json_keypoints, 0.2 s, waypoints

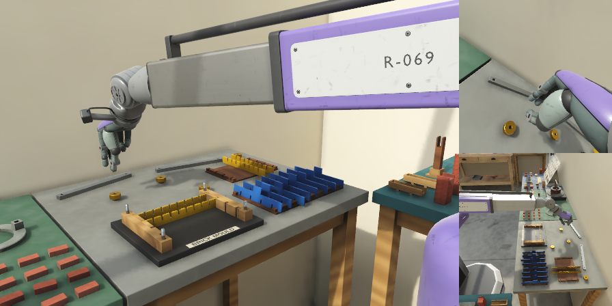R 869 236 74, 14 2 -99, 99 4 14, 15, tips 15 32 121, 24 63 123, 6 63 123, -8 31 78, -18 32 70. Base. Camera -8 438 337, 83 -49 -27, -51 -86 -1
{"arm": {"points": [851.7, 234.5, 193.2, 851.5, 235.5, 71.9, 886.4, 237.1, 77.0], "thumb": [14.7, 32.3, 121.5], "index": [23.6, 62.5, 122.8], "middle": [6.2, 62.6, 122.6], "ring": [-8.4, 31.0, 78.1], "little": [-18.0, 32.2, 70.0]}, "base": [0.0, 0.0, 0.000]}

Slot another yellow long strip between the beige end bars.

{"arm": {"points": [852.5, 207.7, 191.9, 851.1, 208.7, 70.6, 886.0, 205.9, 75.4], "thumb": [14.7, 32.4, 121.5], "index": [23.6, 63.0, 122.9], "middle": [6.2, 63.2, 122.7], "ring": [-8.4, 30.9, 77.5], "little": [-17.7, 32.7, 69.7]}, "base": [0.1, 0.1, 0.000]}
